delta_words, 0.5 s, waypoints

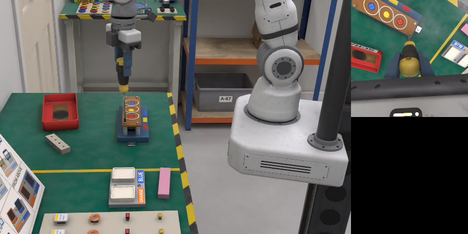R -129 463 1203, -1 100 0, 60 1 -80, 31. Base. Camera 691, 2 45 89, 100 -4 0

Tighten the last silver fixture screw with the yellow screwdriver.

R right 1 down 3 away 4 cw 67 close 31 B500500500
